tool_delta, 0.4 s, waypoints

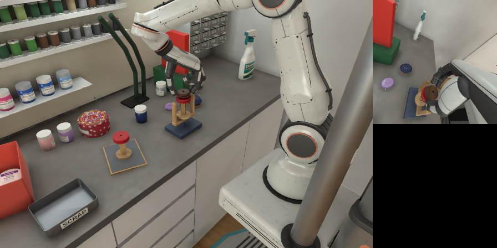R -9 499 937, -1 100 3, 92 0 38, 54, tips 21 29 177, 34 104 178, 9 104 178, -14 57 94, -30 56 84. Base. Camera 687, 0 58 82, 100 0 0

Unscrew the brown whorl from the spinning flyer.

R499499502499499599501t500499500i500499500r500500499l500500500 B500500500
